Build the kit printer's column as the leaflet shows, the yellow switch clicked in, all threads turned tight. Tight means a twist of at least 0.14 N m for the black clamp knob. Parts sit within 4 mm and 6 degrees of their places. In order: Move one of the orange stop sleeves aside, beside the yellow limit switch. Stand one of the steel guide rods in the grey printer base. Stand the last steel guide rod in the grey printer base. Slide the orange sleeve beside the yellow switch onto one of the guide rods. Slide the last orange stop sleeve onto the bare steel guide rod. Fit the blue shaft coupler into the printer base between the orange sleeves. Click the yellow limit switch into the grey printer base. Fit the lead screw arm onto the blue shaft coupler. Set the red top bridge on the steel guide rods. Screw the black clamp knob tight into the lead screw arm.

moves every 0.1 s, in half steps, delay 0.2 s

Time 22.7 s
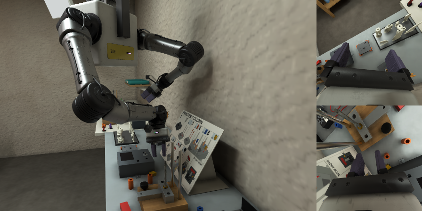C511 R503590441510588453401515507030e451527401 L478549567424564495525537590094e542483501

R521454480480428503500
R522456479480428503500
R522458479482432504500
R521460480484438503500e511436458
R519464481486448503500
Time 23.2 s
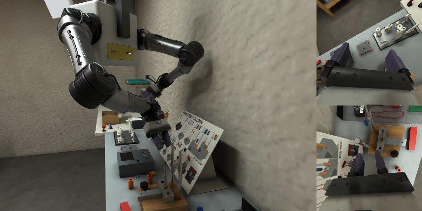C511 R508579436538580454416509446030e456513389 L478549566424564494525537590094e542483502

R517478483490468501500
R514492486496486501500
R508498493
hold
hold
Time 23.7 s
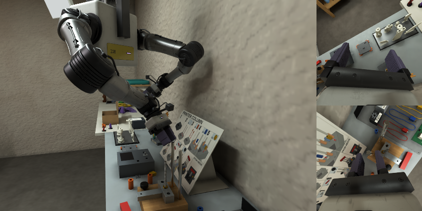C511 R513572431553577463443500418030e457501381 L478549566424564495525537590094e542483501

hold
R509516495
R516532490
R519540489
R519542489
R516534490
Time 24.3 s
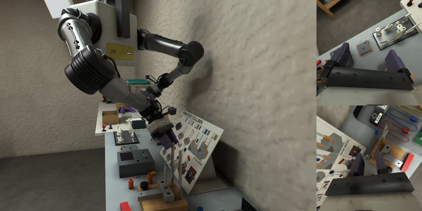C511 R516576429553577463443500418030e457502382 L478549566424564495525537590094e542483501

R511520494
R503508497
R500502500
hold
R501500502499500498469
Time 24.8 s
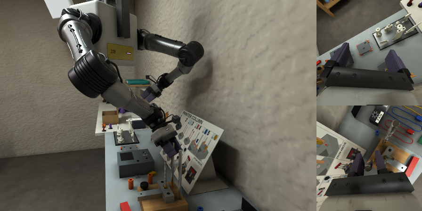C511 R519582427553577463443500418030e458505384 L478549566424564495525537590094e542483501

R500500500
hold
hold
hold
hold
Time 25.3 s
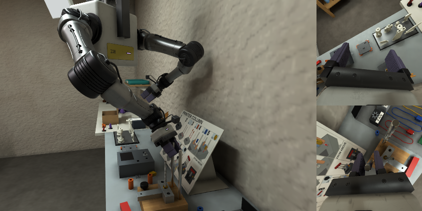C511 R519582427553576463443500418021e458505384 L478549566424564495525537590094e542483501

hold
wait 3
R500486500
R500466500
R502438499
R501420502
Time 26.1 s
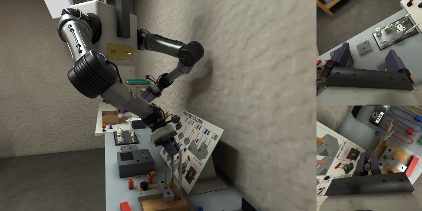C511 R519581427553576463443500418011e458505384 L478549567424564495525537590094e542483501

R493420511e506460481
R488430526
R477444550500498500500
R465456574500494500500
R459470589500486500500
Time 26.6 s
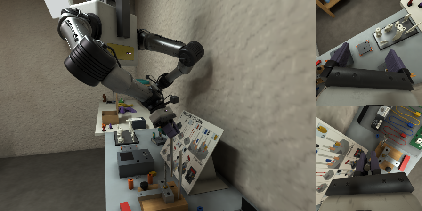C511 R517563430553576463443500418011e459496380 L478549566424564495525537590094e542483501

R457482594500480500500
R455492596502476499500
R455500596502476499500
R455504594500476500500
R455508596500476500500e540538564
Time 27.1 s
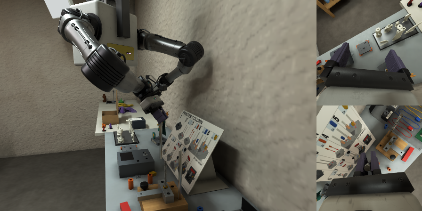C511 R506555454558576471456500410011e467502388 L478549566424564495525537590094e542483501

R455512596500476500500
R455516596500476500500
R455522594501476502500
R457526589501476502500
R465528574500480500500
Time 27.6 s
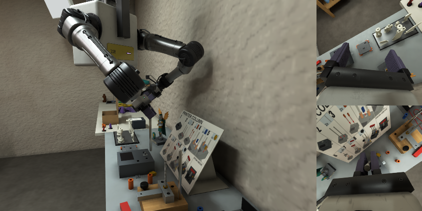C511 R494558480563576485477500403011e476513406 L478549566424564495525537590094e542483501

R473528556500488500500
R484524533500494500500
R491518516
R496510506
hold
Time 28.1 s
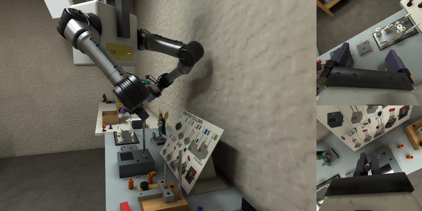C511 R486565497565576494491500400011e478522422 L478549567424564495525537590094e542483501

hold
hold
R501500497
R501504497
R501506497
R502508499
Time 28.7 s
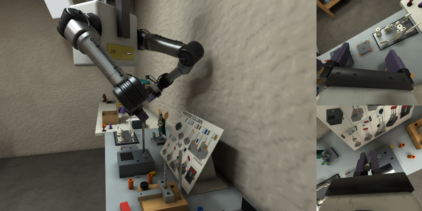C511 R485567498565576495492500400011e477523423 L478549566424564495525537590094e542483501

R500508500
R500508500
R500510500
R500500500
hold
hold
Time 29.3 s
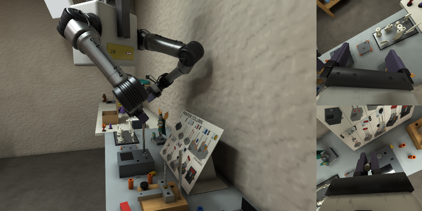C511 R485568498565576494492500400011e477523423 L478549566424564495525537590094e542483501

hold
R500498500
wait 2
R502500499
R504500499
R503500501
R499500504
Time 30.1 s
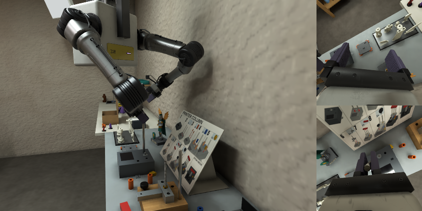C511 R485568498564576495492500400011e477523422 L478549566424564495525537590094e542483501

R495500504
R495500498
R498500494
R502500493
R504500499
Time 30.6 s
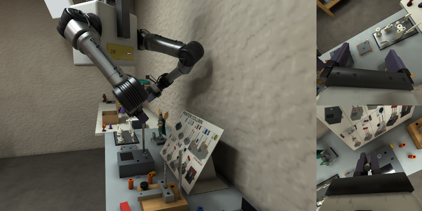C511 R485568498565576494492500400011e477524423 L478549567424564495525537590094e542483501

R505500502
R503502503
R500502500
R497502499
R500504500
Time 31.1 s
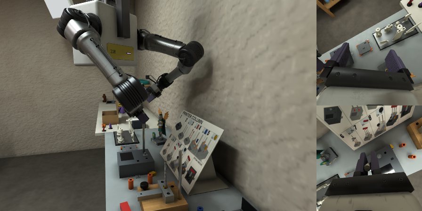C511 R485569498564577495492500400011e477523422 L478549567424564495525537590094e542483501

R500508500
R500508500
R500510500
R500510500
R500510500
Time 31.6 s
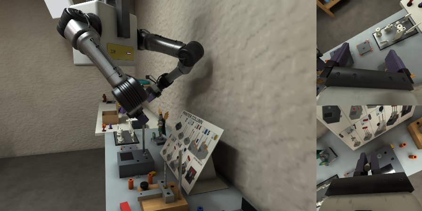C511 R485570498565576495492500400011e476524422 L478549566424564495525537590094e542483501

R500510500
R500508500
R500508500
R500510500
R500510500
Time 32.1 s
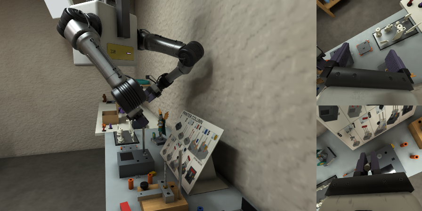C511 R485573498565576495492500400011e476525423 L478549566424564495525537590094e542483501

R500510500
R500510500e485510495
R500510500e478514493
R500510500e478514493
R500508500e487508494
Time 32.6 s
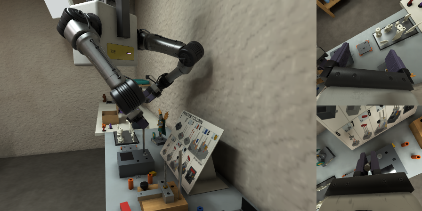C511 R485576498565576495492500400011e474526422 L478549566424564495525537590094e542483501

R500506500e495504498
hold
hold
R500502500500498500518
hold
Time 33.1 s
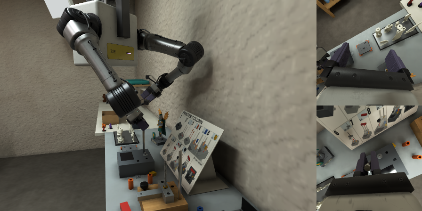C511 R485578498565576495492500400011e471528422 L478549566424564495525537590094e542483501

hold
hold
hold
hold
hold
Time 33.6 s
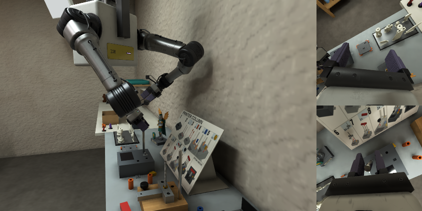C511 R485578498565576495493500400029e471528422 L478549566424564495525537590094e542483501

R492496501e489506498
R479494501e478516497
R458488502e456528496
R442482503e433540496
R435478497e420540490
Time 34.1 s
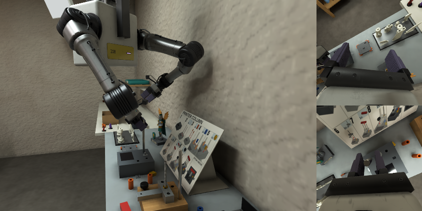C511 R483578498565576495493500400029e469530421 L478549566424564495525537590094e542483501

R444478486e417532480
R468476463500502500500e421514458
R490478440e429494436
R515480421500506500500e452474424
R534482410500512500500e477460421
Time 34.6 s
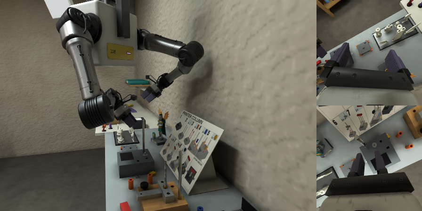C511 R469571493564577495492500400029e448538416 L478549567424564495525537590094e542483501

R548486407499520498500
R550488406500528500500
R553490409500532500500
R557492410500532500500
R558496412500532500500
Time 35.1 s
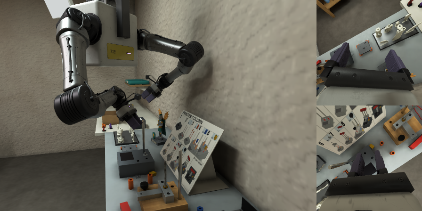C511 R479567468562577484475500403029e440528396 L478549566424564494525537590094e542483502

R558496412500532500500
R559498414500532500500
R561498413500532500500e507468476
R561500413499532498500e510472480
R561502415499532498500
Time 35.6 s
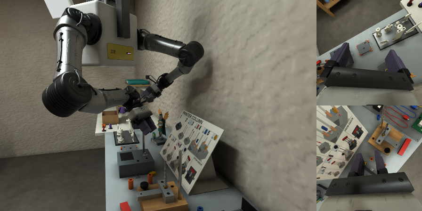C511 R495566444554577466447500415029e438519386 L478549566424564495525537590094e542483501

R560506417500532500500
R563506419500532500500
R558510424500528500500
R551516433500522500500
R536520451498514501500
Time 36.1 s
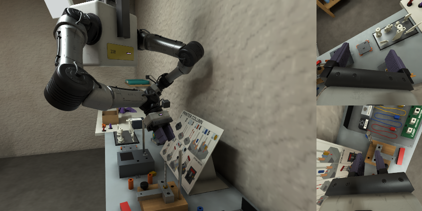C511 R511567423543577453426501433029e441513383 L478549566424564495525537590094e542483501

R524518471
R511512488500500500500
hold
hold
hold
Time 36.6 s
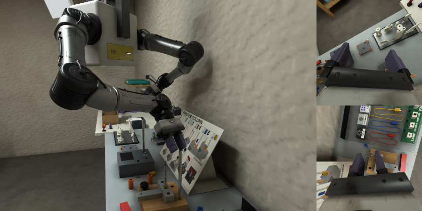C511 R520571412537577448419500442029e444513383 L478549566424564495525537590094e542483501

R504514494
R510530486
R513542483
R513544483
R511532488
R506520492
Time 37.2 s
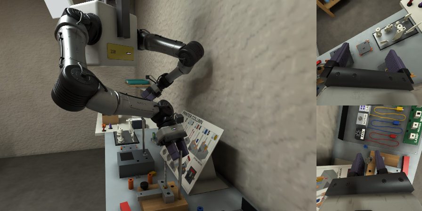C511 R522578409537577448419500442029e445514385 L478549566424564495525537590094e542483501

hold
hold
hold
R502500499500500500470
hold
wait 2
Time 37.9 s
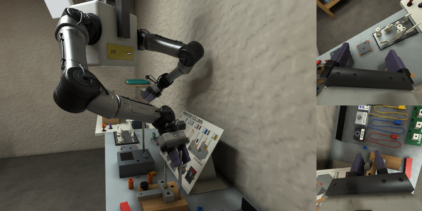C511 R523582407537577448419500442029e445516386 L478549566424564495525537590094e542483501

hold
hold
hold
hold
hold
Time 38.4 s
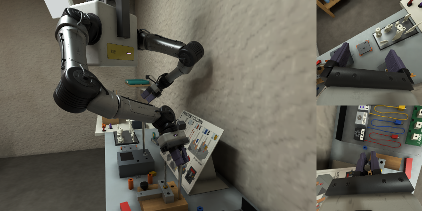C511 R523582407537577448419500442011e445516386 L478549566424564495525537590094e542483501

hold
R500482500
R500460500
R501438497
R499428503
R493438515500498500500
R486458532500494500500
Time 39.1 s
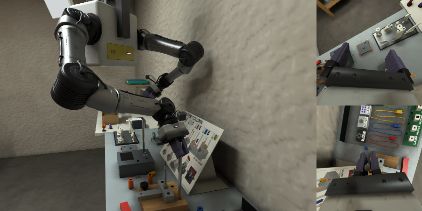C511 R523572407537577448419500442011e445513384 L478549566424564495525537590094e542483501

R473470556500484500500e501492496
R466476578500472500500
R461482588500466500500
R459488593500466500500
R459490595500466500500
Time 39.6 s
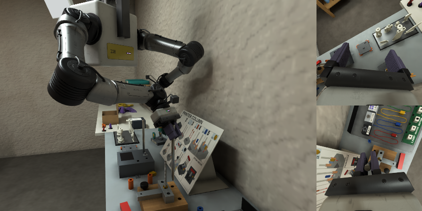C511 R517562421545577454429500430011e444510381 L478549566424564495525537590094e542483501

R459494595500464500500
R457496596500464500500
R455498596501464502500
R457502596501466502500
R459504595500466500500
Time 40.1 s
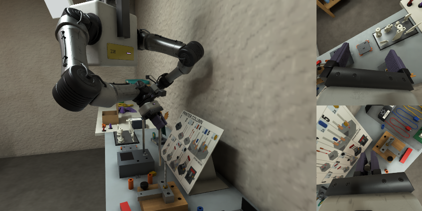C511 R505560448558576471456500410011e446515385 L478549566424564495525537590094e542483501

R457508596502464499500
R458510591502466499500
R465514576500474500500
R474518558501482502500
R483520536
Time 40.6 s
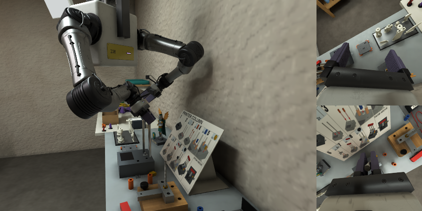C511 R494562473564576491487500401011e451523395 L478549566424564495525537590094e542483501

R490518519500498500500
hold
R500502500
hold
hold
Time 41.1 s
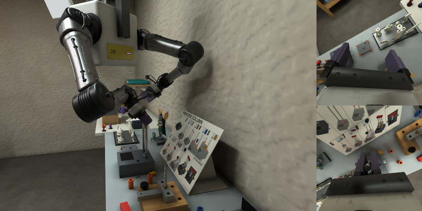C511 R490566480564577495492500400011e452527401 L478549567424564495525537590094e542483501

hold
R499502498
R499504498
R497506499
R498506501
R500506500
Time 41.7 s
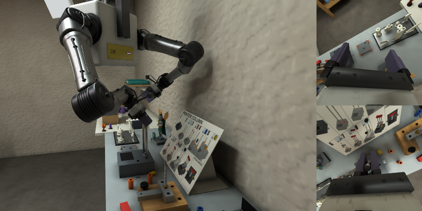C511 R490567480564577495492500400011e451527401 L478549566424564495525537590094e542483501

R500506500
R500506500
R500508500
R500508500
R500508500
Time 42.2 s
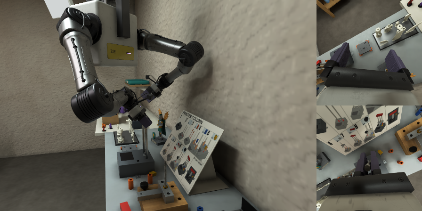C511 R490569480564577495492500400011e451528401 L478549566424564495525537590094e542483501

R500510500
R500510500
R499510498
R499510498e504498499
R500510500
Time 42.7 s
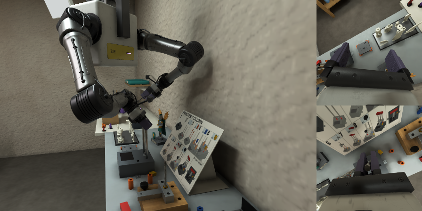C511 R490572480564577495492500400011e450528401 L478549566424564495525537590094e542483501

R500510500
R500510500498500501500
R499510498
R499510498
R499510498
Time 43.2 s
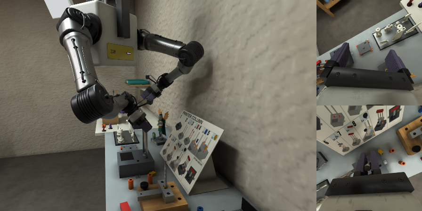C511 R490574480564577495492500400011e450528402 L478549566424564495525537590094e542483501

R500510500
R500510500
R500510500
R499506498
R499502498
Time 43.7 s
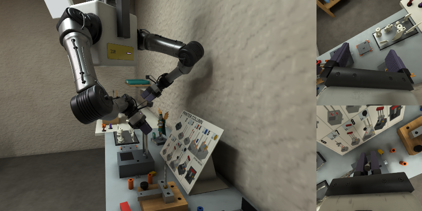C511 R490578480564577495492500400011e450529402 L478549567424564495525537590094e542483501

hold
hold
R500500500
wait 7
R500500500500500500519
hold
hold
hold
hold
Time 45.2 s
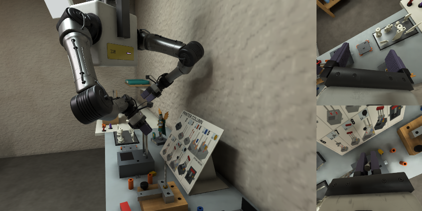C511 R490578480564577495492500400013e449529402 L478549566424564495525537590094e542483501

hold
R498500501
R487498500
R472494499
R452488502
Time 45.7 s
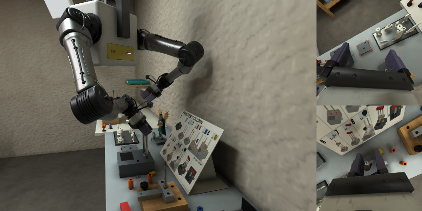C511 R490578480564577495492500400030e449529402 L478549566424564495525537590094e542483501

R440486504500500500510
R444494497499498498500
R460508482501496496500
R478534461500494489500
R493558443500492483500
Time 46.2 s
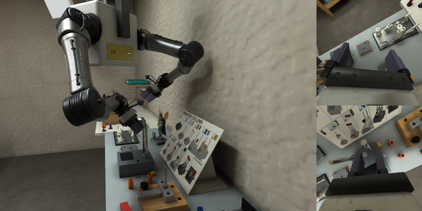C511 R479575480564577495492500400030e443531401 L478549567424564495525537590094e542483501

R507570434500490481500
R519576434500490481500e485476469
R528578435500490481500e493484481
R533576437502490480500e495494491
R533574444502490480500e481506500
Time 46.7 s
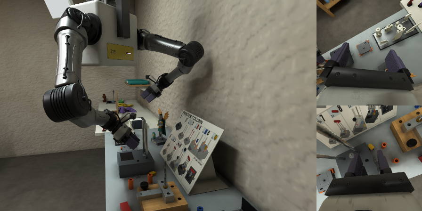C511 R477591465575566501500500400040e435525392 L478549566424564495525537590094e542483501

R534566452500492483500e478514510
R525550468499494492500e492514513
R520532484499498496500
R511514494
R502504499500500500500
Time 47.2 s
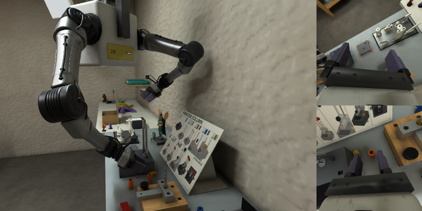C511 R485609451584553508509500400040e432527392 L478549566424564495525537590094e542483501

hold
hold
R511512502
R522526503
R529534505
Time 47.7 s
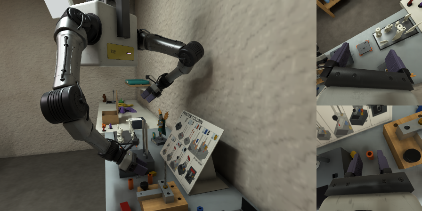C511 R487611451585553508509500400040e432527393 L478549566424564495525537590094e542483501

R529536505
R524528502
R515518501
hold
R500502500
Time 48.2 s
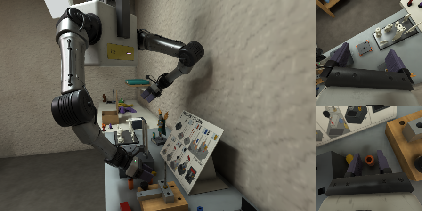C511 R494619452585553508509500400040e436532399 L478549567424564495525537590094e542483501

R500500500501500502460
hold
hold
hold
hold
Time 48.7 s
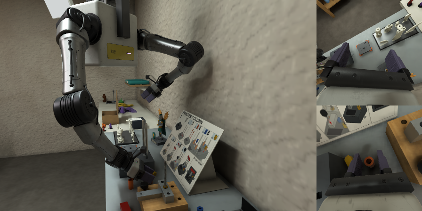C511 R495620452584553508509500400040e437532400 L478549566424564495525537590094e542483501

hold
hold
hold
hold
hold
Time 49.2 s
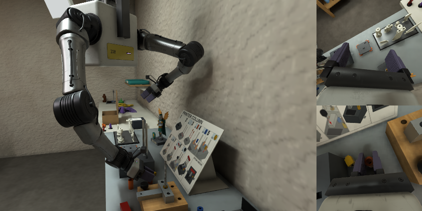C511 R495620452584553508509500400019e437532400 L478549566424564495525537590094e542483501

R500478500
R498456501
R487436505e494472464
R471424514e487470462
R456420526499502498500e476476468
R448420533
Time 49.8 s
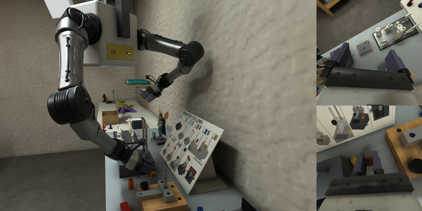C511 R492610453584554508509500400019e436528395 L479549566424564495525537590094e542483501

R445422543500504500500
R444424547500506500500
R450424551502508499500
R456424556502508499500e487518517
R467424563499508498500e497528529
